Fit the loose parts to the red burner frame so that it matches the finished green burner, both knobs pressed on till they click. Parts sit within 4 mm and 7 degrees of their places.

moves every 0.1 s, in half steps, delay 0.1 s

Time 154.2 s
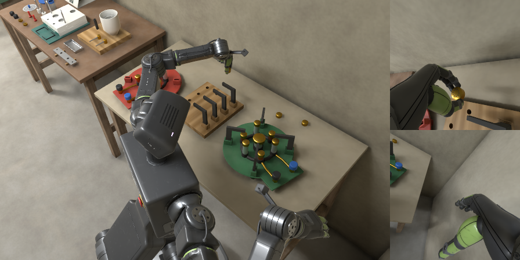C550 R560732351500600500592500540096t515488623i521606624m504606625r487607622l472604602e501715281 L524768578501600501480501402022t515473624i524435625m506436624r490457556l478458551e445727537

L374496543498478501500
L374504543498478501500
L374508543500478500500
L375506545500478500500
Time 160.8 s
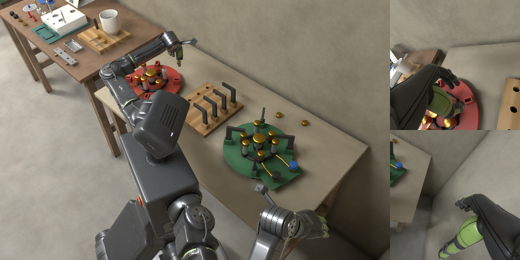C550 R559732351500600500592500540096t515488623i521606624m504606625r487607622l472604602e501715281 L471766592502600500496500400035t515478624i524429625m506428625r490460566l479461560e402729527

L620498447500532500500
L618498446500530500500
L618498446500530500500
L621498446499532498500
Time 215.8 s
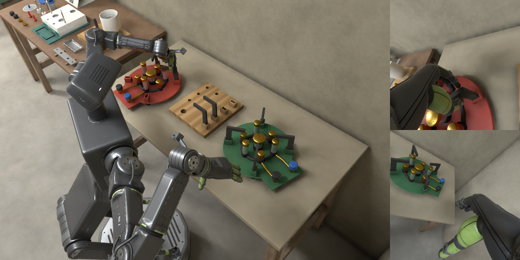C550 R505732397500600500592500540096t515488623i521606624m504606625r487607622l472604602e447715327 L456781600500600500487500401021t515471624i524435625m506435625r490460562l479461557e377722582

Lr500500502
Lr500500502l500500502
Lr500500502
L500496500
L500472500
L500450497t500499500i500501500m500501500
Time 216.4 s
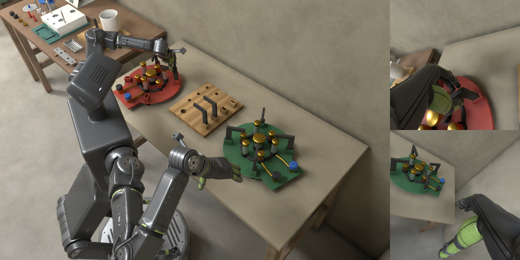C550 R505732397500600500592500540096t515488623i521606624m504606625r487607622l472604602e447715327 L456780600500600500487500401021t515471624i524435625m506435625r490460566l479461560e377722582

L506442488500504500500
L519444475500508500500
L542452446500516500500
L563464419500524500500
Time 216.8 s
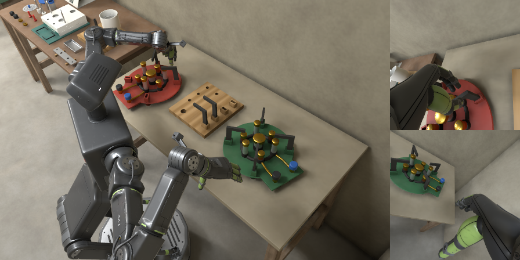C550 R505732397500600500592500540096t515488623i521606624m504606625r487607622l472604602e447715327 L459767596501600500483500401019t515470624i524436625m506436625r490460566l479461560e377720582

L577480404501530502500
L579492400498530501500
L579498397498530501500
L579500400500530500500e587470485
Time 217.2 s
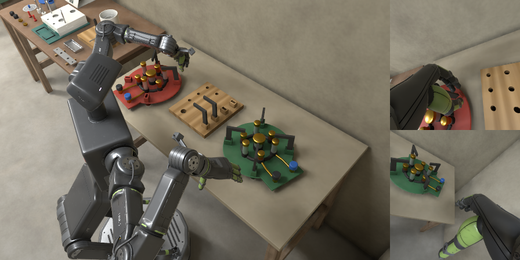C550 R505732397500600500592500540096t515488623i521606624m504606625r487607622l472604602e447715327 L475763575500600500462500407019t515470624i524436625m506436625r490460566l479461560e392713582

L579502400499532498500e587470478
L579504400499532498500e588476472
L578508399500530500500e590484468
L574512404500530500500e587490463
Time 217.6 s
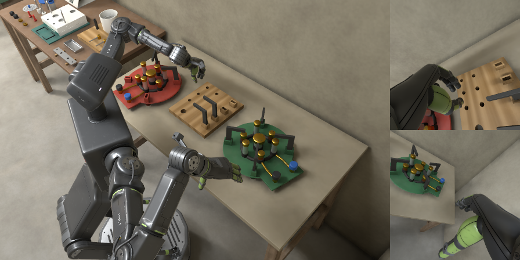C550 R505732397500600500592500540096t515488623i521606624m504606625r487607622l472604602e447715327 L492763553499600501442500419019t515470624i524436625m506436625r490460566l479461560e411707577

L566522414499526498500e576502466
L555532429499522498500e562510471
L535538453499514498500e544512479
L517534476499508498500
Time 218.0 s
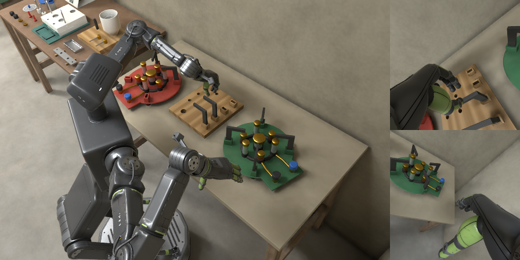C550 R506732397500600500592500540096t515488623i521606624m504606625r487607622l472604602e447715327 L505768535499600500428500431019t515470624i524436625m506436625r490460566l479461560e428707569

L505520494
L500508500
hold
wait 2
L498502501
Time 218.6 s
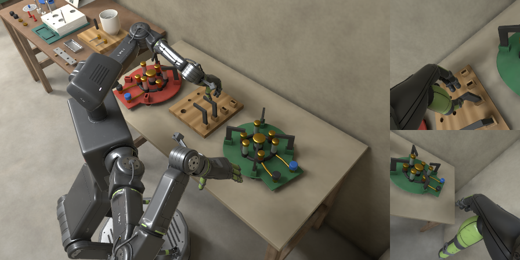C550 R505732397500600500592500540096t515488623i521606624m504606625r487607622l472604602e447715327 L506772533500600500427500432019t515470624i524436625m506436625r490460566l479461560e432709568

hold
L497502502
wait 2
L498504501
L498514504500502500500
L495528506
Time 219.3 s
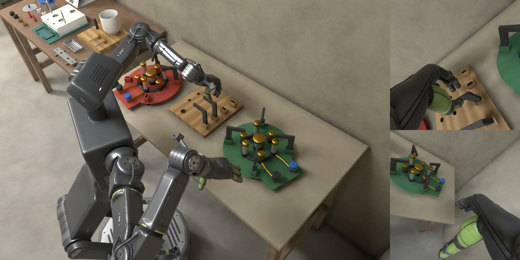C550 R505732397500600500592500540096t515488623i521606624m504606625r487607622l472604602e447715327 L506772533500600500427500432019t515470624i524436625m506436625r490460566l479461560e431709568

L495536506
L498536504t500495500i500505500m500505500
L498534501
L500528500t500495500i500506500m500505500
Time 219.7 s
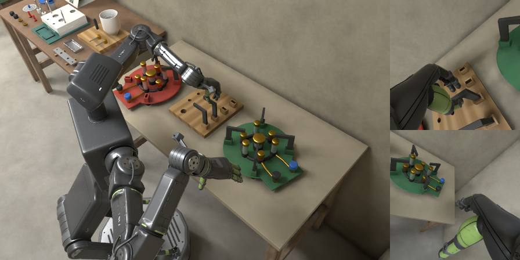C550 R505732397500600500592500540096t515488623i521606624m504606625r487607622l472604602e447715327 L506778534500600500426500433017t515469625i524437626m506437625r490460566l479461560e431713569

L499518498t500495500i500506500m500505500
L498508501t500495500i500506500m500505500
L498504501t500500499i500501500m500502500
Lt501492497i499504498m500502498l500499499
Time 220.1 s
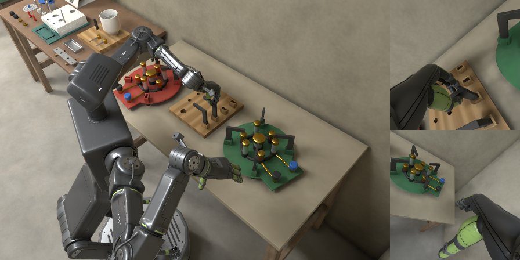C550 R505732397500600500592500540096t515488623i521606624m504606625r487607622l472604602e447715327 L506782534500600500426500433007t515465625i524443626m507443626r490460566l479461560e432715569

Lt502484494i498506497m499505497r500500497l501500498
Lt502479492i498509496m499507496l501500497
Lt502481493r500500497l501499497
L498496501r500500497l501500497
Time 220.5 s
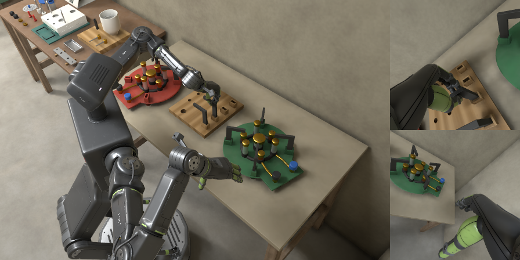C550 R506732397500600500592500540096t515488623i521606624m504606625r487607622l472604602e447715327 L506782534500600500426500433005t515464624i524444625m506443625r490460564l479461558e432715569

L498488501r500500497l501500498
L500478500r500500497l500500498e496480498
L500468500
L499462498r500499497l500500498
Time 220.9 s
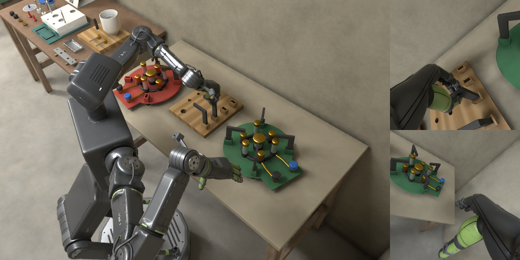C550 R506732397500600500592500540096t515488623i521606624m504606625r487607622l472604602e447715327 L506780534500600500426500433005t515464624i524444625m506443625r490460560l479461554e432713569

L498462501
L498468501l500499498
L498474501500502500500
Lr499499499
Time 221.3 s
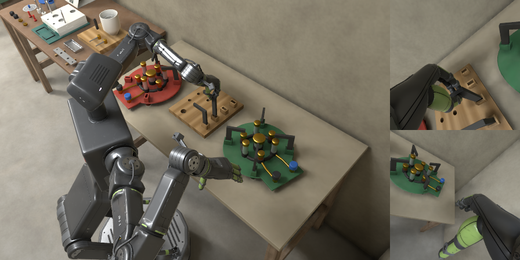C550 R506732397500600500592500540096t515488623i521606624m504606625r487607622l472604602e447715327 L506772534500600500426500433005t515464624i524444625m506443625r490459558l479460552e431710569

hold
L499500498r500499499l500499499
hold
hold
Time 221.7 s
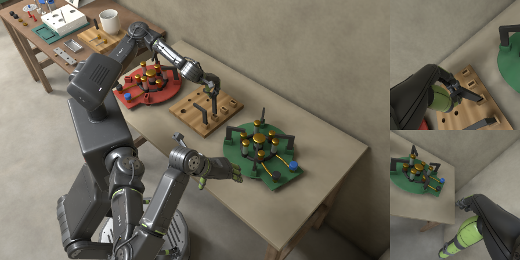C550 R506732397500600500592500540096t515488623i521606624m504606625r487607622l472604602e447715327 L506771534500600500425500433005t515464624i524444625m506443625r490458557l478459551e430709569

L498500501
L498486501
L498458501
L498430501e488464494
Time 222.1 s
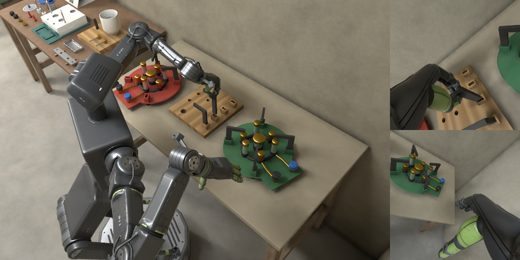C550 R506732397500600500592500540096t515488623i521606624m504606625r487607622l472604602e447715327 L506770534500600500425500433005t515464624i524444625m506443625r490458556l478459551e430709569

L498410501e486454490
L499414498
L499432498
L498460501
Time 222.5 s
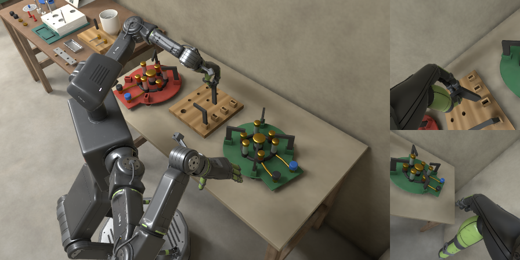C550 R505732397500600500592500540096t515488623i521606624m504606625r487607622l472604602e447715327 L506753534500600500425500433005t515464624i524444625m506443625r490458556l478459551e427701567

L498482501
hold
hold
hold
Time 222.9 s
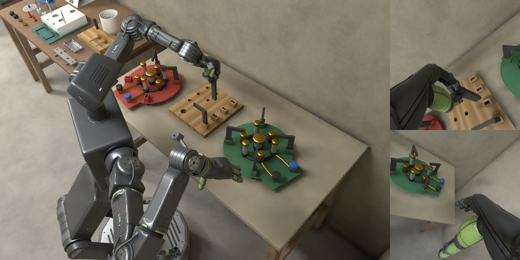C550 R506732397500600500592500540096t515488623i521606624m504606625r487607622l472604602e447715327 L506747534500600500425500433005t515464624i524444625m506443625r490458556l478459551e427699567

hold
hold
B494504500
B483512500
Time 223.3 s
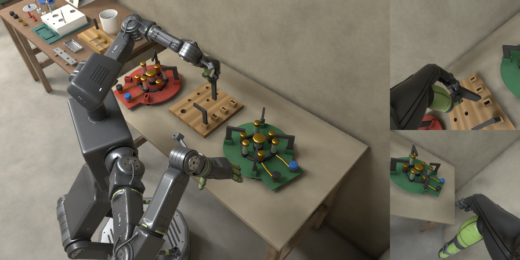C550 R506732397500600500592500540096t515488623i521606624m504606625r487607622l472604602e447715327 L506748534500600500425500433005t515464624i524444625m506443625r490458556l478459551e427699567

B470520500
B461527500
B454532500
B450534499
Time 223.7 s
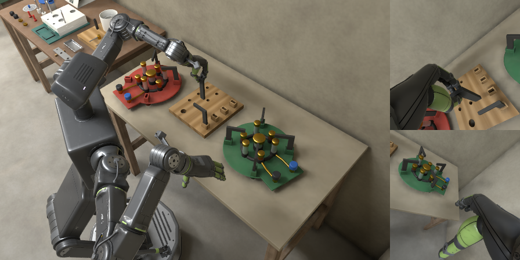C550 R489732400500600500592500540096t515488623i521606624m504606625r487607622l472604602e434715329 L489747537500600500426500433005t515464624i524444625m506443625r490458556l478459551e413699569

B451533499
B455531500
B462527500
B470521500
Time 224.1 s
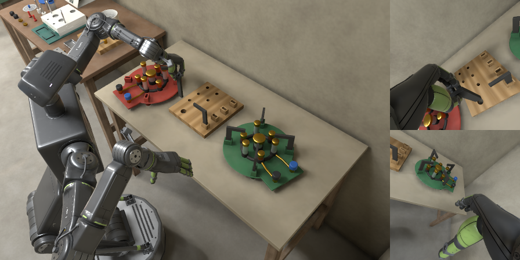C550 R464732405500600500592500540096t515488623i521606624m504606625r487607622l472604602e409715334 L465747542500600500425500433005t515464624i524444625m506443625r490458556l478459551e389699574

B482512500
hold
hold
hold
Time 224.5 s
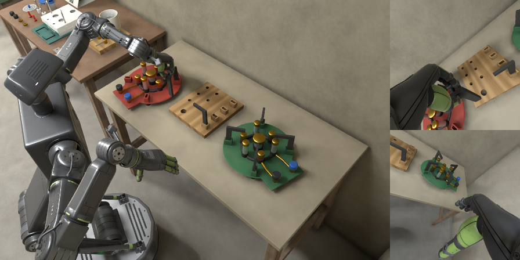C550 R456732406501600500592499540096t515488623i521606624m504606625r487607622l472604602e398715336 L457747543500600500425500433005t515464624i524444625m506443625r490458556l478459551e378699576

Lt502482494i497510497r499499499
hold
hold
hold
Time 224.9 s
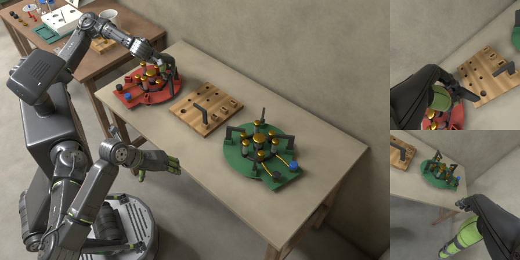C550 R457732406500600500592500540096t515488623i521606624m504606625r487607622l472604602e399715336 L458747543500600500425500433005t514463624i523444626m506443625r490457556l478459551e379699576

L493490505500504500500
L486482512500510500500
L472484522500518500500
L458494534500524500500
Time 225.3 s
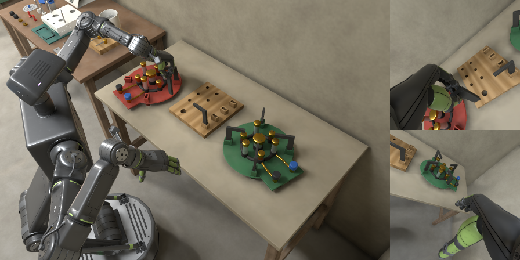C550 R457732406500600500592500540096t515488623i521606624m504606625r487607622l472604602e399715336 L456745545500600500422500437005t514463624i523444626m506443625r489457556l478459551e377699577

L445500546500532500500
L434506556500540500500
L426514562499544498500
L425524563499546498500e383554532
